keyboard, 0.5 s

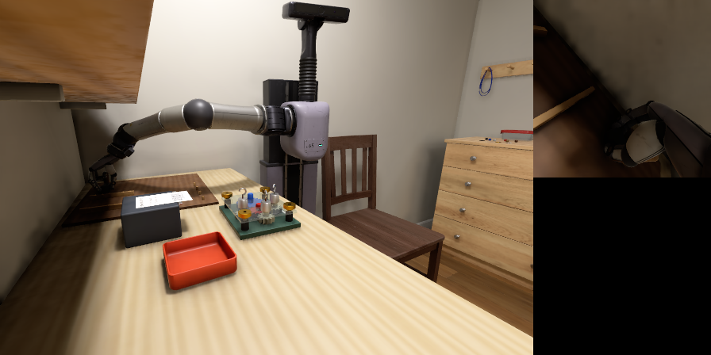R -550 238 798, 0 100 0, -90 0 -43, 20, tips 13 18 104, 20 51 106, 5 51 105, -8 34 56. Base. Camera 1043, 0 25 97, 100 0 0

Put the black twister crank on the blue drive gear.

> x18 thumb 2 11 -3 index -1 -6 -1 middle 0 -6 -2 ring 0 -1 -4
